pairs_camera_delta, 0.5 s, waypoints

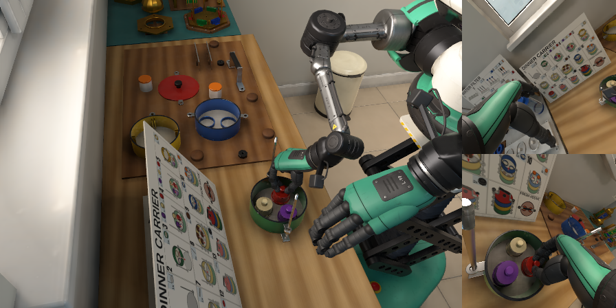R 132 85 937, -4 69 73, -87 -38 32, 7, tips 15 35 124, 24 57 125, 6 57 125, -10 43 56, -22 41 51. L 185 111 562, -2 67 74, 98 -12 14, 96, tips 15 12 123, 21 -106 124, 4 -106 125, -13 -107 122, -28 -104 102. Base. Camera 802, 2 -67 -74

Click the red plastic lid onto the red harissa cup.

R: position x=+0 y=+11 z=+13 rotation rx=+0.3 ry=+0.3 rz=-0.2 grip=-7 thumb thumb_x=+1 thumb_y=+12 thumb_z=-4 index index_x=-1 index_y=-6 index_z=-2 middle middle_x=+0 middle_y=-5 middle_z=-2 ring ring_x=+0 ring_y=+0 ring_z=+0 little little_x=+0 little_y=+0 little_z=+0 | L: position x=-1 y=+1 z=+0 rotation rx=+0.0 ry=+0.0 rz=+0.0 | base forward=+0 left=+0 turn_left=+0.0
